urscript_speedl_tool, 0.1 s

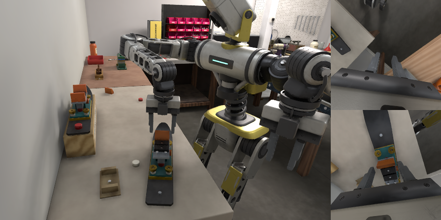R 2 398 689, -1 100 0, 100 1 -3, 64. L 265 298 402, 1 100 1, 75 0 -66, 34. Base. Camera 514, 1 42 91, 100 -3 0

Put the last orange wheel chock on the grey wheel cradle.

speedl(in_tool([0.123, -0.080, -0.073, 0.00, 0.00, 0.71]), a=5) # right
rq_move(106) # right
speedl(in_tool([0.000, 0.000, 0.000, 0.00, 0.00, 0.00]), a=5) # left
rq_move(176) # left
set_base([0.000, 0.000, 0.00])
